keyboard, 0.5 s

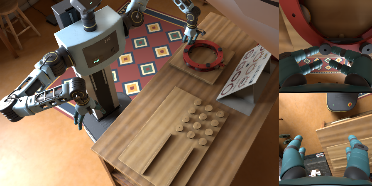R -305 1034 619, 0 100 0, 78 0 62, 112, tips 19 -66 131, 19 66 131, -19 66 131, -19 -66 131. L 237 1195 1237, 1 100 0, -60 1 -80, 22, tips 18 18 110, 19 -20 110, -19 -15 108, -19 16 108. Base. Camera 1248, -6 81 58, 100 7 0

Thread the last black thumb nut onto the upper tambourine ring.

L> d20 r1 w3 e62 x3
